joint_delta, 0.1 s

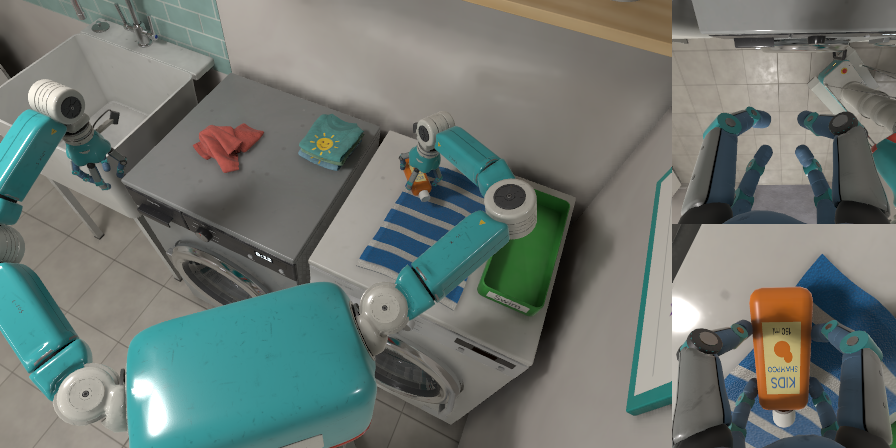R joints 112 97 -115 92 -73 71 -29, 463 -539 920, 15 -2 -99, -76 -64 -10, 77, tips 0 -47 123, 42 0 123, 0 43 123, -45 0 123. L joints 113 53 -73 68 -71 110 -47, 528 229 1101, 0 0 -100, 0 -100 0, 40, tips 0 27 123, 26 0 123, 0 -26 123, -26 0 123. Torso joints 330. Base. Camera -233 -76 1871, 53 -17 -83, -29 -96 1

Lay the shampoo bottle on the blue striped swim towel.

R505555512561489512422485t500513498i478501495m498476494r527501494 L500501500501500500500501t500500500i500500500m500500500r500500500 B500500500
